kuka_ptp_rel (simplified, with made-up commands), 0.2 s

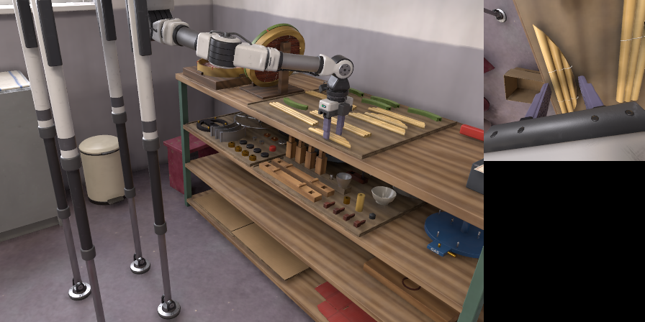R joints 87 84 -95 61 -92 82 -115, 606 -538 848, 2 0 -100, 100 -1 2, 49. Torso joints 678. Base. Camera -392 -1392 1365, 53 73 -44, 81 -58 2

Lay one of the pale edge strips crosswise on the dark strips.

GRIP(31.8)
